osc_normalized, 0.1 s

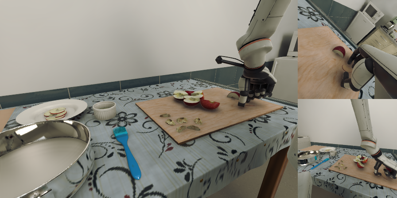R 112 -565 5, -1 -1 -100, -53 -85 2, 20, tips 24 38 154, 24 95 156, 9 62 105, -14 57 94, -30 56 85. Camera 338 154 273, 29 -89 -35, -95 -30 -2

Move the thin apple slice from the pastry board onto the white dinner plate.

[0.000, 0.000, 0.000, 0.000, 0.000, 0.000, 0.73, 0.004, 0.012, 0.003, 0.000, -0.007, 0.002, 0.000, 0.000, 0.000, 0.000, 0.000, 0.000, 0.000, 0.000, 0.000]
